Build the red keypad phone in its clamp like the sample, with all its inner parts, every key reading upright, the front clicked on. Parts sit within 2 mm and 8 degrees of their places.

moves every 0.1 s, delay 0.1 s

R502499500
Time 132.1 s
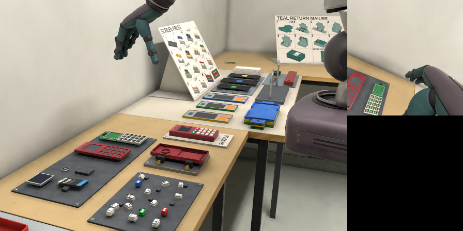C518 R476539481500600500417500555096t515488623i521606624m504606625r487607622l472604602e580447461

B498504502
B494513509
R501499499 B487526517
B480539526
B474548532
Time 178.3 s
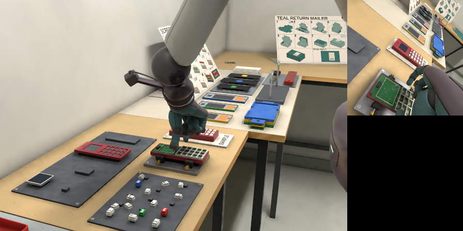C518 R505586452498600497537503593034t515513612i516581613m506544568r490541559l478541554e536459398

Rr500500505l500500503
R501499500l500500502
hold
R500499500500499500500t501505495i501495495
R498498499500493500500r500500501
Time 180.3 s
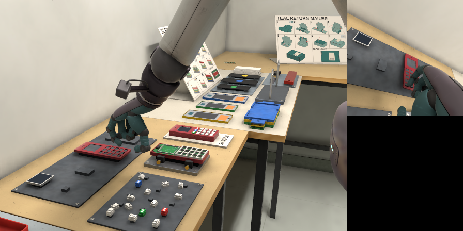C518 R473585440502600498418503558028t516517607i516577607m506544574r490540566l479539559e530467380

R457498485500449502500
R457498485500450502500e480521526
R458499484500450502500e479524527
R458499484499451501500
R458499485499452501500
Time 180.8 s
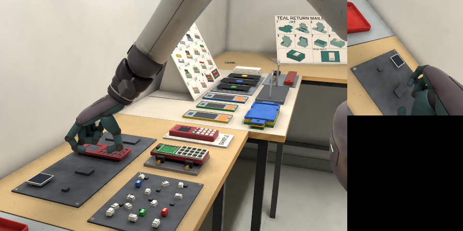C518 R457585434502600500400502495028t516517607i516577607m506544574r490540566l479539559e523475385

R458499486499454501500
R459499486499456501500
R461500486499457501500
R464503487499459501500
R469506488499462501500
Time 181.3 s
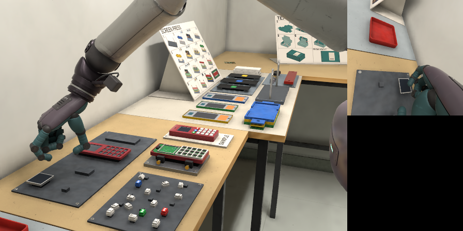C518 R440585428501600500421501438028t516517607i516577607m506544574r490540566l479539559e515488396

R476510491499465501500
R483513494499468501500
R491515496499475501500
R496515498499483501500
hold
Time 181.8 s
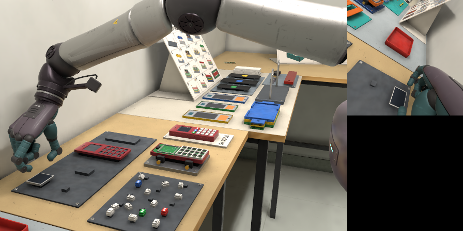C518 R431589424501600500457500410028t516517607i516577607m506544574r490540566l479539559e510506408

R501506500
hold
hold
hold
hold
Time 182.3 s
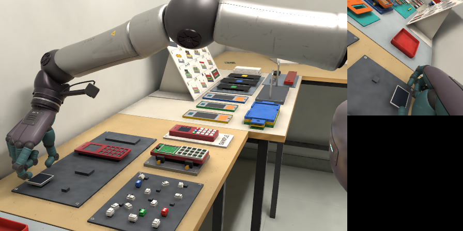C518 R430592424500600499464499407028t516517607i516577607m506544574r490540566l479539559e509511411

R501503500
R500507499501500500500
R500510499
R500509500
R501507500
R501505501
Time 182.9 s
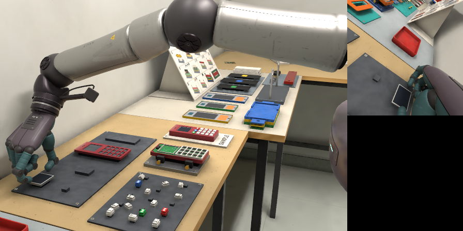C518 R430594423500600500464500407028t516517607i516577607m506544574r490540566l479539559e509513411

hold
hold
hold
hold
Rt501505500i501495501
hold
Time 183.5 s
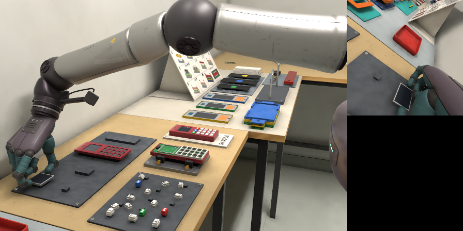C518 R430596423500600500464500407027t516518607i516577607m506544574r490540566l479539559e509514411

Ri501495500
Rt500498499i500499499
Rt500501499i500497499m500500499r500500499l500500499
Rt500503499i500497499m500500497r500500497l500500497
R502494500i500496499
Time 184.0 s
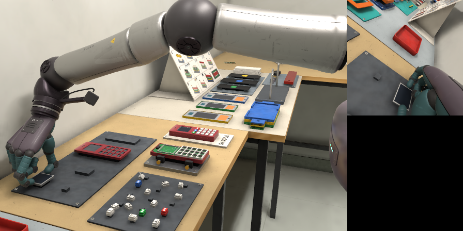C518 R430596423500600500464500407023t517520606i517572607m506544574r490540565l479539559e509514411

R503485501t500505499i501494499m500500497r500500497l501501497
R511476505m500500497r500500497
R526470512500500499500i501494498m500500497r500500497l501501498
R545473521m500500497r500500497l500500498
R562480528501500498500
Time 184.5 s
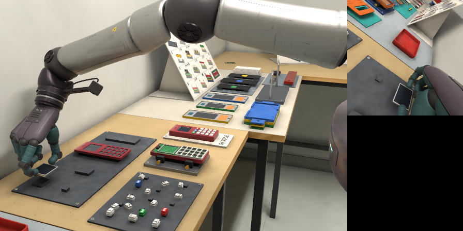C518 R433589425500600500464500407023t517520607i517572608m506544568r490540560l479540555e509508409

R574489533501500497500m500500497r500501497l500500498
R580495536
R582498537501500497500m500500497l500501498
R583499537501500497500m500501498r499501499
R583499537501499497500
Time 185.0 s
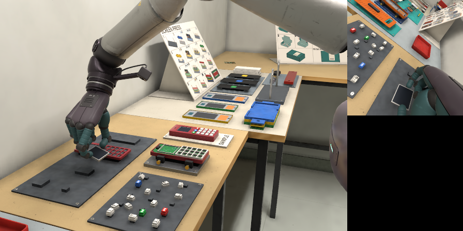C518 R461586438503600502464503407023t517520607i517572608m506544564r490541557l478541552e514491406

R583499537501499497500
R578500535501499497500m500501499r500501499
R570500532501500497500
R555502525
R538504518
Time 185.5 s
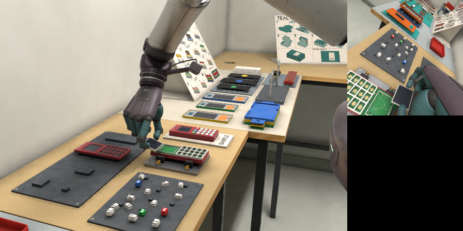C518 R489586452506600503465505407024t517520607i517572608m506546563r490542556l478541551e518483410

R523505510
hold
hold
hold
hold
hold
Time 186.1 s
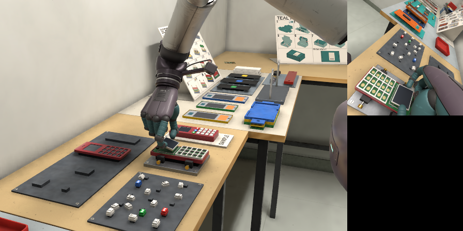C518 R497587455507600503465506407024t517520607i517572608m506546563r490542556l478541551e519482413

R493499497
R483498492
R467498484500500501500
R452498478499500502500
R439498471
R429499467499500503500
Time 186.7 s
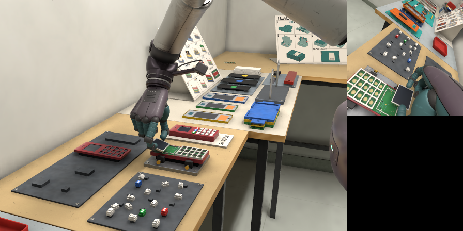C518 R489587452507600503465505407024t517520607i517572608m506546563r490542556l478541551e518483411

R424499464499500503500
R422499463499500503500
R421499462499500503500
R420499462498500503500
R421499462498500503500
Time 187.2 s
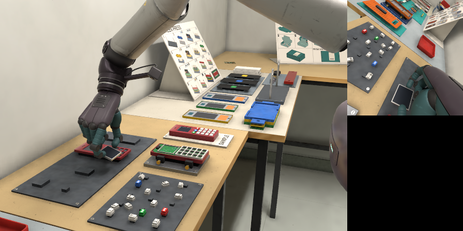C518 R461587439504600502465503406024t517520607i517572608m506546563r490542556l478541551e514491407

R424500464
R436509469499500503500
R452518477
R472523486
R486522493
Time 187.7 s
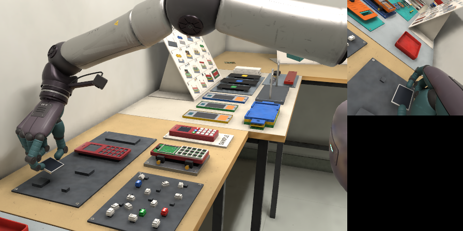C518 R433589425502600500465501406024t517520607i517572608m506546563r490542556l478541551e510507409

R495515498
hold
hold
hold
R502500501500500501500
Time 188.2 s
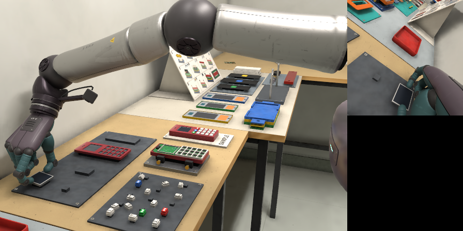C518 R430595423501600500465500406024t517520607i517572608m506546563r490542556l478541551e509514411

hold
hold
R501499500
Rt500504499i501496499
Rt500501500i500499500
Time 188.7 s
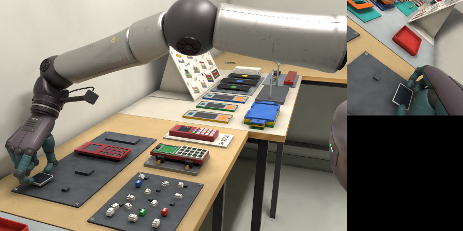C518 R430595423500600500465500406024t517520607i517572608m506546563r490542556l478541551e509514411

Rt500499500i500501500
Rt499497500i499503500
Rt499497500
Rt500499500i500503500m500499505r500498503l501498502
Rm500498507r500498506l500498505
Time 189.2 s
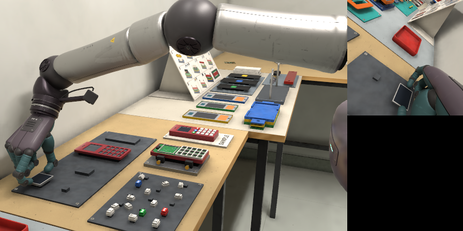C518 R429595423500600500465500406027t516518607i516574608m506546563r490542556l478541551e509514411

R502497501m500498507r500498506l500498505
R502495501m500500506r500500503l500500502
R501491500m500500504r500500502l501500502
R501488500m500500503r500500502
R501489500r500500502
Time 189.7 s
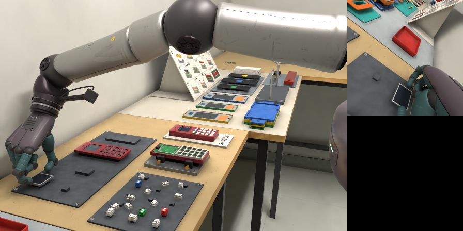C518 R430594423500600500465500406027t517518607i517576608m506544573r490540563l478539556e509513411

Rr500500502l500500502
Rr500500502
hold
hold
R502502500500501500500t499499499
R502506500500502500500
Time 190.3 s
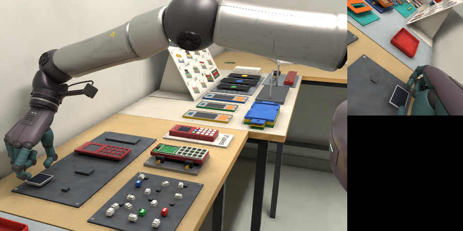C518 R429592423500600500465500406027t517518607i517576608m506543574r490540566l479539559e509512411

R502509500
R501510500
R501508500
R501506500
hold
